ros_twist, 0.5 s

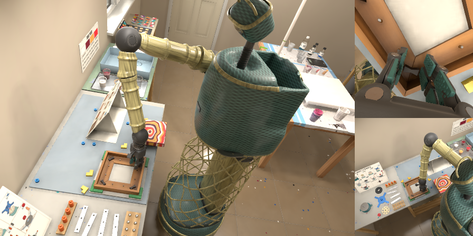R 509 49 856, 5 3 -100, 49 -87 0, 37. Base. Camera 626 905 2067, -25 -69 -68, -97 19 16

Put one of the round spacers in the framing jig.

twist: {linear: {x: -0.018, y: -0.081, z: 0.089}, angular: {x: -0.03, y: 0.05, z: -0.56}}
gripper: {position: 0.037}
cmd_vel: {linear: {x: 0.000, y: 0.000}, angular: {z: 0.000}}
